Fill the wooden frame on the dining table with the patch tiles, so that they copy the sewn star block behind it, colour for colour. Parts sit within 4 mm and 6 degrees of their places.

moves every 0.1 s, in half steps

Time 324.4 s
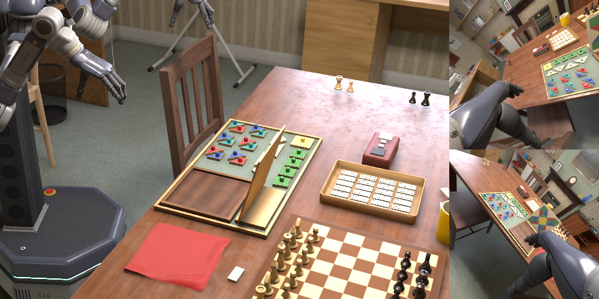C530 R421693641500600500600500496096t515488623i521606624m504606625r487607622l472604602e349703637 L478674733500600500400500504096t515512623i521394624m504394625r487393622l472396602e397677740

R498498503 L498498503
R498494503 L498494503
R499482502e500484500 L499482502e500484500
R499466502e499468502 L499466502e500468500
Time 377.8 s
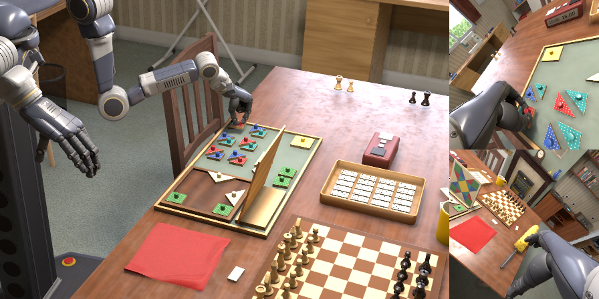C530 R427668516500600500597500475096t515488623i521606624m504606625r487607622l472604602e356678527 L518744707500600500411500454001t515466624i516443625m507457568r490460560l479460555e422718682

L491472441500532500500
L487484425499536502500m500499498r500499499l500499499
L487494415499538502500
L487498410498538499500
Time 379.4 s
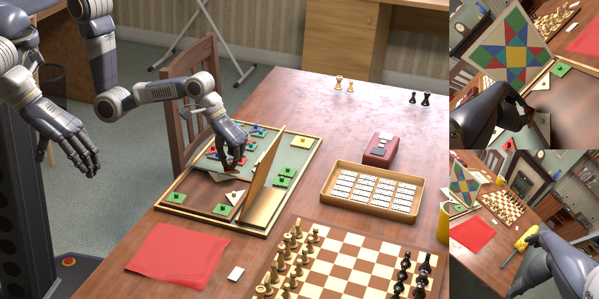C530 R427668516500600500597500475096t515488623i521606624m504606625r487607622l472604602e356678527 L509741633500600501418500557002t515466624i516443625m507455565r490458559l479459553e424717677

L487500410498536499500
L487500415497536501500
L488498420497536501500
L490500436498534499500
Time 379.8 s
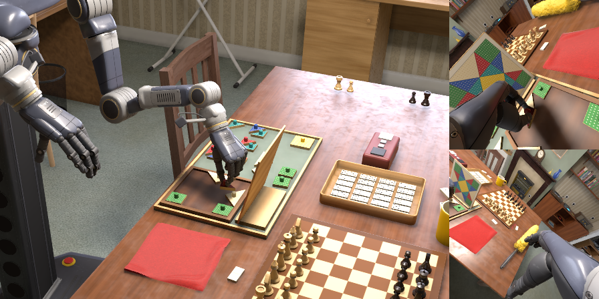C530 R427668516500600500597500475096t515488623i521606624m504606625r487607622l472604602e356678527 L506741613500600500437499577002t515466624i516443625m507455565r490458559l479459553e430714670

L492506457498530499500
L495514478500520500500
L497522493
L499520502
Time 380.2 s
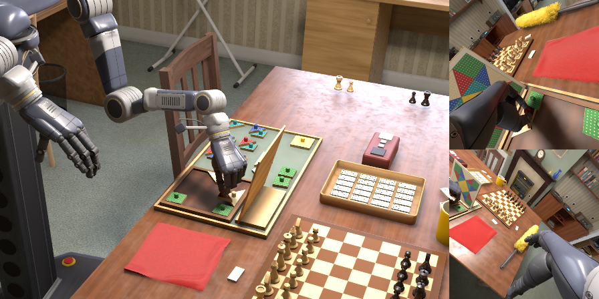C530 R427668516500600500597500475096t515488623i521606624m504606625r487607622l472604602e356678527 L505743604500600501452499588002t515466624i516443625m507455565r490458559l479459553e432712668

hold
hold
L499498502
hold
L499500502498502499500
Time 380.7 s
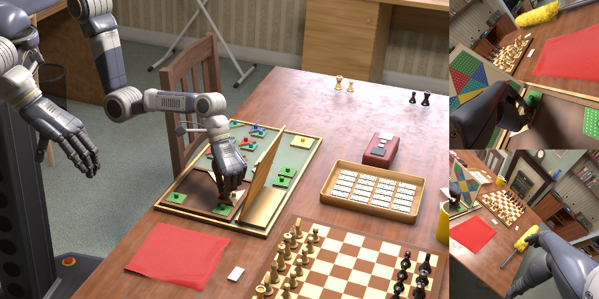C530 R427668516500600500597500475096t515488623i521606624m504606625r487607622l472604602e356678527 L505745604500600500452500588002t515466624i516443625m507455565r490458559l479459553e432713668

L501500503
L501504506500502500500
L501506503
L499508502
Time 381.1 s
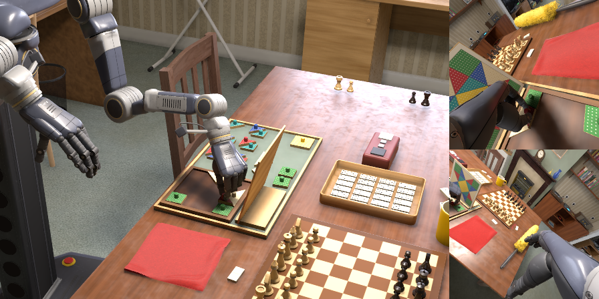C530 R427668516500600500597500475096t515488623i521606624m504606625r487607622l472604602e356678527 L506746605500600500453500589002t515466624i516443625m507455565r490458559l479459553e432713669

L500510500
L503510499
L503504499
L500500500
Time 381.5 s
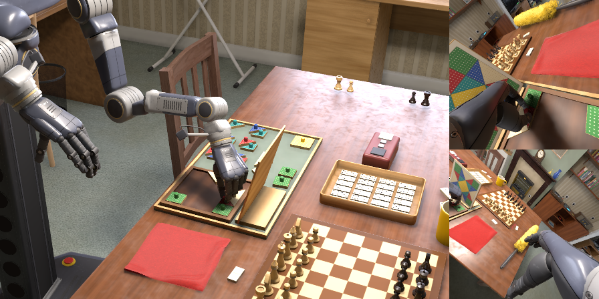C530 R427668516500600500597500475096t515488623i521606624m504606625r487607622l472604602e356678527 L506748604500600500454500589002t515466624i516443625m507455565r490458559l479459553e433713668

L499500502
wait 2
Li501505499
L499500502t500497499i500502499
Lt500501500i500499500
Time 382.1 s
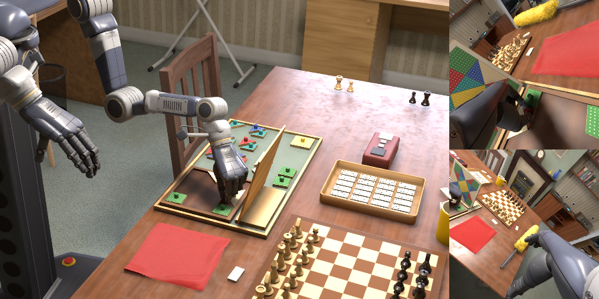C530 R427668516500600500597500475096t515488623i521606624m504606625r487607622l472604602e356678527 L506749604500600500453500589002t515466624i516442626m507455565r490458559l479459553e433713668

L499498502t500502500i500498500
Lt500503500i500497500
L499494502t500504500i499496500
L499480502t500505500i499494500m500500502r500500502l500500502
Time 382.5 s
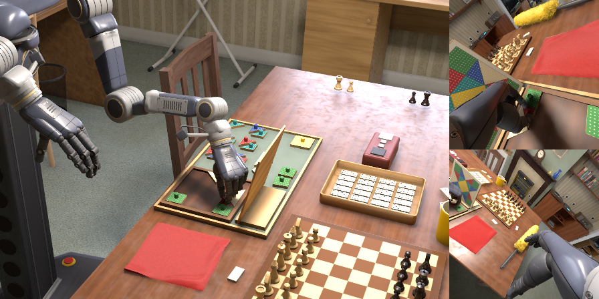C530 R427668516500600500597500475096t515488623i521606624m504606625r487607622l472604602e356678527 L506748604500600500453500589006t515469624i516439625m507455565r490458559l479459553e433712668

L499470504r500500503l500501504
L502474516500496500500i500496500m500503505r500500504l500501503
L506486530500492500500i500498500m499502505r500500503
L515494553500488500500m499500503l500500502
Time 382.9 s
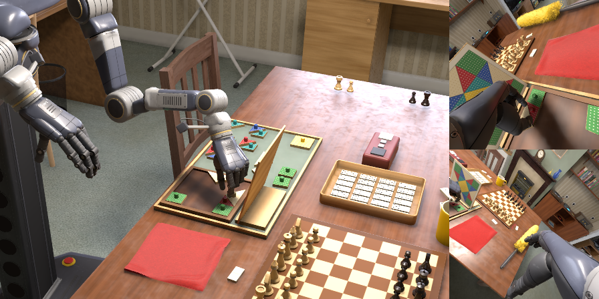C530 R427668516500600500597500475096t515488623i521606624m504606625r487607622l472604602e356678527 L507743607500600500451500587011t515472624i515434625m507458570r490458562l478460556e433713669

L523498575500486500500m500500502r500500502
L529500586499484502500m500500502r500500502
L535500592499484502500m500500502l501500501
L541498591500484500500m500500502r500501501
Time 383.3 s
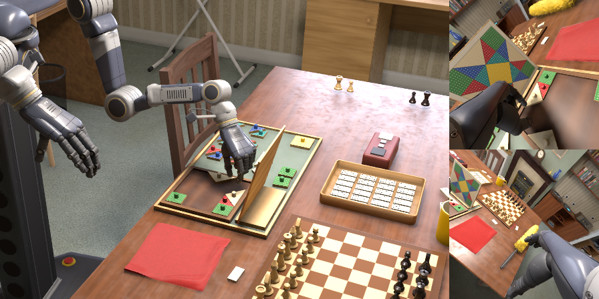C530 R427668516500600500597500475096t515488623i521606624m504606625r487607622l472604602e356678527 L512743622500600500442500582012t515473624i515434625m506458572r490458564l478460558e432714674

L546498587500484500500m500499502r500501501
L552498582500486500500l500501501e523492498
L559500577501486498500r500501501
L571500563501484498500
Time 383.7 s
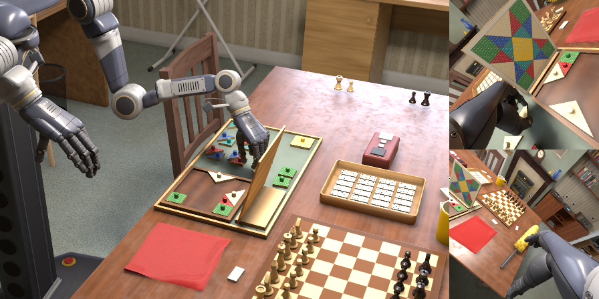C530 R427668516500600500597500475096t515488623i521606624m504606625r487607622l472604602e356678527 L525743643500600499432500574012t515473624i515434625m506457574r490460566l479461559e436713675

L582498549500484500500
L589498525500484500500
L590500502501484498500
L574506486501486498500
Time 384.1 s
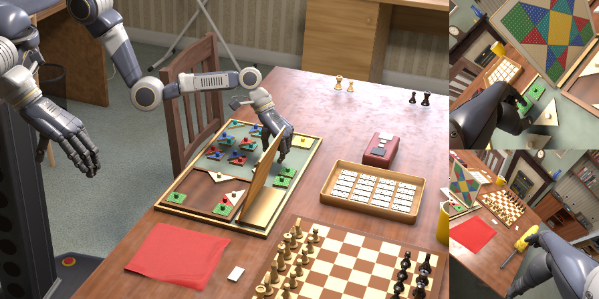C530 R427668516500600500597500475096t515488623i521606624m504606625r487607622l472604602e356678527 L544744649499600499424500565013t515473624i515434625m506457574r490460566l478461559e451705673

L554512480501490498500
L526510486
hold
hold
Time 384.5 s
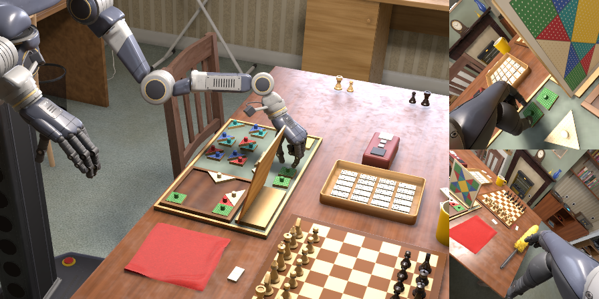C530 R427668516500600500597500475096t515488623i521606624m504606625r487607622l472604602e356678527 L552746646499600500421500561013t515473624i515434625m506457574r490460566l478461559e456700672

hold
L502512501t500497500i500504500
L503522502t500496500i500505500
L502522504i500505500
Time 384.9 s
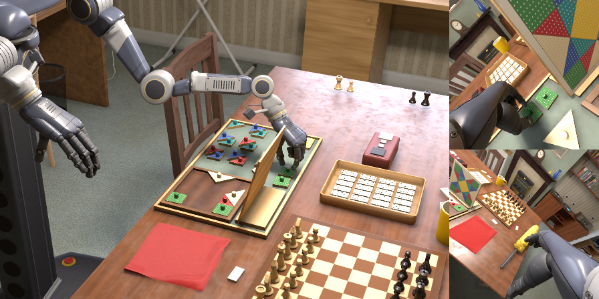C530 R427668516500600500597500475096t515488623i521606624m504606625r487607622l472604602e356678527 L552748646500600500421500561009t515471624i515436626m506457574r490460566l478461559e457700672

L501516503t500497500i500506500
L499508502t500497500i501505500
Lt500497500i501506500
Lt500497500i501506500
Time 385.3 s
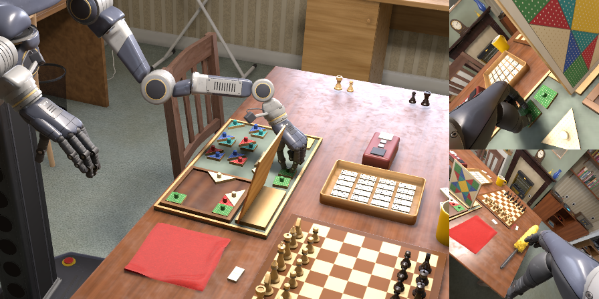C530 R427668516500600500597500475096t515488623i521606624m504606625r487607622l472604602e356678527 L552750646500600500421500561003t515467624i516442626m506457574r490460566l478461559e457700672

Lt499500500i500502499
Lt500496499i500506498m500500499r500500499l501500499
Lt501494498i501506497m500500497r500500497l501500497
L497498501t501492498i501507498
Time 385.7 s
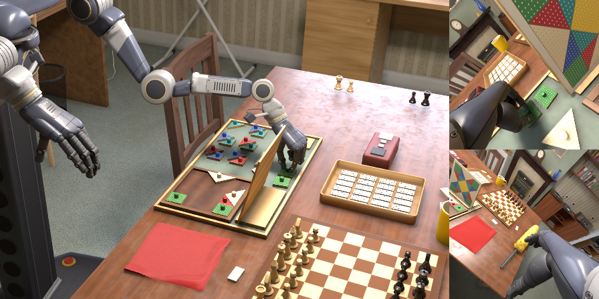C530 R427668516500600500597500475096t515488623i521606624m504606625r487607622l472604602e356678527 L552750646500600500421500561003t515468624i516444626m506456574r490460566l479461559e457700672

L497486501m500500497r500500497
L496472502m500500497r500500497l500500498
L487462501m500500497l500500498
L469462499m500500497r500500497l500499498
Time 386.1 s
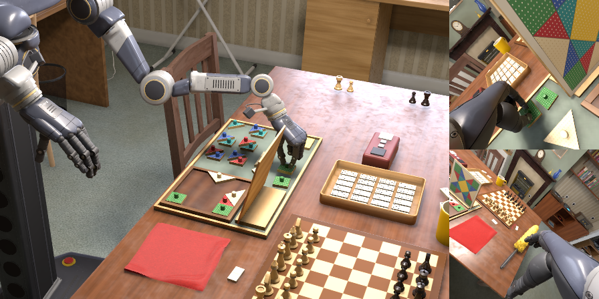C530 R427668516500600500597500475096t515488623i521606624m504606625r487607622l472604602e356678527 L551746646500600500421500561002t515467624i516444626m506456569r490460561l479461555e456701672

L447468497
L427480495m500500497r500499498l500499498
L413490493499498502500
L407496492
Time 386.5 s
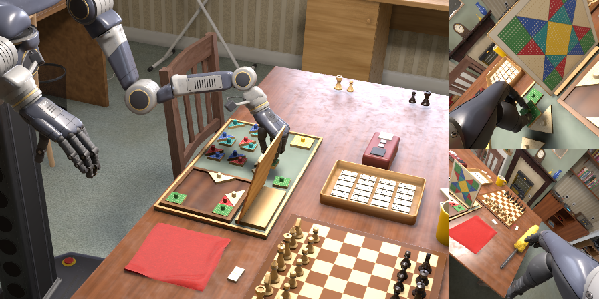C530 R427668516500600500597500475096t515488623i521606624m504606625r487607622l472604602e356678527 L539741645500600500421500561002t515467624i516444626m507456567r490460559l479460554e443709672

L406500491r499499499
L403502491
L403500491
L405500492
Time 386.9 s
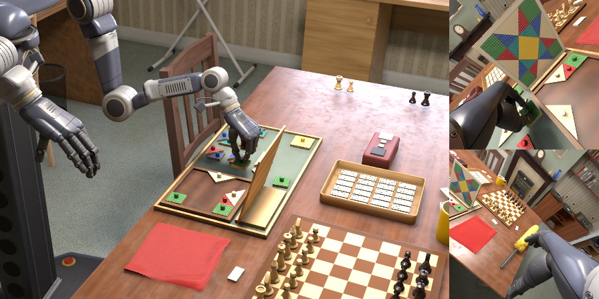C530 R427668516500600500597500475096t515488623i521606624m504606625r487607622l472604602e356678527 L516741642500600500420500560002t515467624i516444626m507456566r490459558l478460553e427717678

L406502491
L406502491
L410500491
L419500492
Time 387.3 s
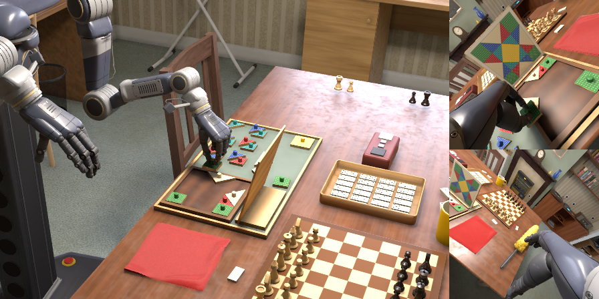C530 R427668516500600500597500475096t515488623i521606624m504606625r487607622l472604602e356678527 L495741639500600500420500560002t515467624i516444626m507456566r490459558l478460553e412720687

L441504495
L463512498
L481520500
L493522503
